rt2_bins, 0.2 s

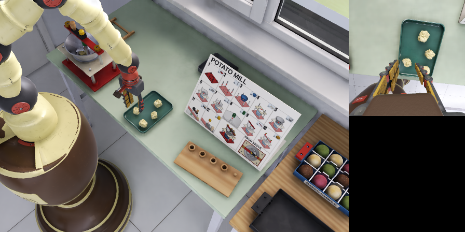R 310 -265 66, -1 1 -100, -26 -96 -1, 51. Base. Camera -389 -692 1254, 50 18 -85, 33 -94 0

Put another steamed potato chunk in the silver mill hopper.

0 128 128 113 129 129 128 165 128 128 128
